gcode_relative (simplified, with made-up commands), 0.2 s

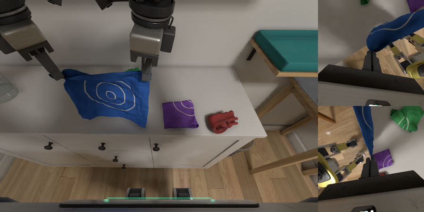R 360 30 1072, 2 14 -99, 99 -11 0, 2. L 365 253 1072, 0 0 -100, -72 -70 0, 2. Base. Head 0 54. Camera 113 0 1286, 58 0 -81, 0 -100 0

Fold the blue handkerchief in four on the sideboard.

T1 G91 G1 X0.0 Y0.0 Z0.0 A0.0 B0.0 C0.0 S0.0
T2 G91 G1 X0.0 Y0.0 Z0.0 A0.0 B0.0 C0.0 S0.0
